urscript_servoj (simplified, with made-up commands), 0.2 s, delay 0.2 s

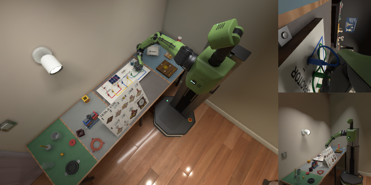R joints -52 58 47 81 -33, 144 -555 51, 84 -9 -54, 12 99 1, 0, tips 17 41 104, 19 53 107, 7 45 63, -11 43 56. Torso joints 722. Base. Camera 710 51 1238, -31 -30 -90, -71 71 1
servoj([-0.9068, 1.0193, 0.8252, 1.4062, -0.5773])
rq_move(255)
set_thumb([0.017, 0.041, 0.104])
set_index([0.019, 0.053, 0.107])
set_middle([0.007, 0.045, 0.063])
set_ring([-0.011, 0.043, 0.056])
set_torso([0.722])
set_base([0.000, 0.000, 0.0000])

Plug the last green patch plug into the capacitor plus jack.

servoj([-0.9117, 1.0187, 0.8237, 1.4146, -0.5939])
set_thumb([0.020, 0.056, 0.094])
set_index([0.023, 0.035, 0.095])
set_ring([-0.010, 0.042, 0.056])
set_base([0.000, 0.000, 0.0004])
